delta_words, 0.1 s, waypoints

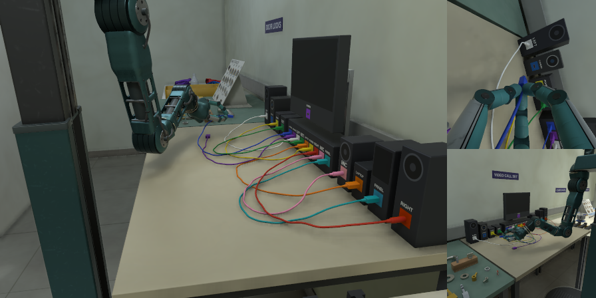R -7 278 1321, 81 33 49, 59 -55 -59, 1, tips 0 -9 153, 9 5 154, -6 4 152. Base. Camera 1210, -1 30 95, 100 3 0

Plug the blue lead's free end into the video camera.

R right 61 down 1 away 34 tipaway 1 cw 13 tipright 5 close 1t500506497i489493493m502500499 B500500500
